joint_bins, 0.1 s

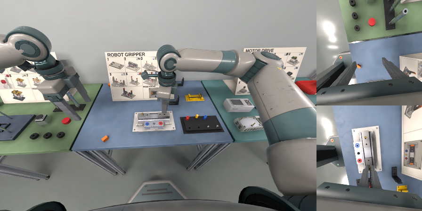R joints 91 25 -82 120 95 -97 20, 480 -58 102, 0 0 -100, 96 -26 0, 7. L joints 110 62 -94 126 105 -95 -26, 463 316 157, 0 0 -100, 100 0 0, 99. Torso joints 640. Base. Camera 134 -3 514, 67 -4 -74, -6 -100 0

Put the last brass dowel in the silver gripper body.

127 128 128 128 127 128 128 0 128 128 128 128 128 128 128 197 128 128 128 128
